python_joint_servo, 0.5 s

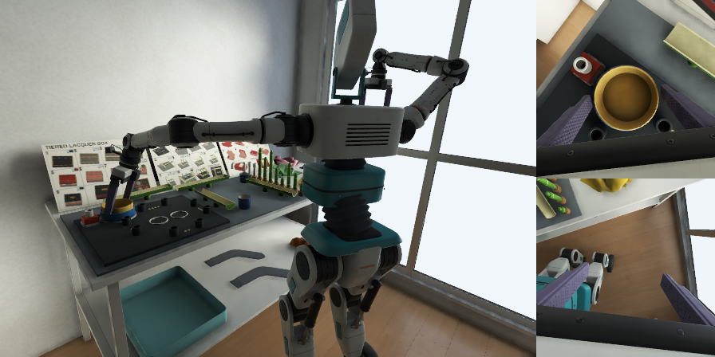R joints 6 133 27 107 -38 102 -149, 300 -323 1225, 0 0 -100, 0 -100 0, 128. L joints 80 89 -94 60 -97 62 46, 353 796 874, 13 33 -94, 94 -35 1, 122. Torso joints 362. Base. Camera -771 600 1285, 90 -34 -28, -34 -94 3
right.servo_j([0.107, 2.324, 0.463, 1.863, -0.662, 1.778, -2.601])
right.gripper.move(0.128)
left.servo_j([1.389, 1.553, -1.645, 1.055, -1.701, 1.081, 0.797])
left.gripper.move(0.122)
torso.move(0.362)
base.move(0.000, 0.000, 0.000)

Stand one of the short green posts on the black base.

left.servo_j([1.452, 1.601, -1.554, 1.177, -1.773, 1.237, 0.827])
